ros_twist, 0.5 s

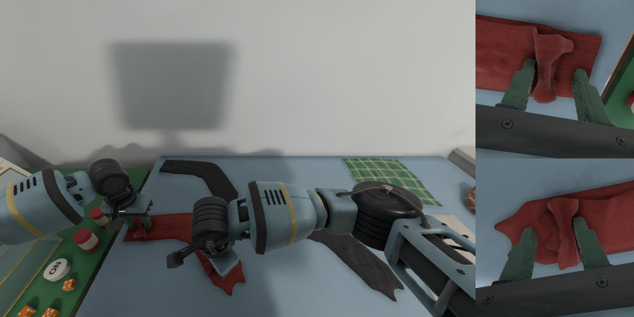R 373 50 825, 1 0 -100, 76 65 0, 42. L 487 303 823, 0 0 -100, -1 100 0, 42. Base. Head 0 40. Camera 192 0 1337, 77 0 -64, 0 -100 0

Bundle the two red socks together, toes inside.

right_twist: {linear: {x: -0.017, y: -0.014, z: -0.004}, angular: {x: 0.00, y: 0.00, z: 0.00}}
right_gripper: {position: 0.063}
left_twist: {linear: {x: 0.000, y: 0.024, z: -0.003}, angular: {x: 0.00, y: 0.00, z: 0.00}}
left_gripper: {position: 0.064}
cmd_vel: {linear: {x: 0.000, y: 0.000}, angular: {z: 0.000}}
head: {pan: 0.00, tilt: 0.00}
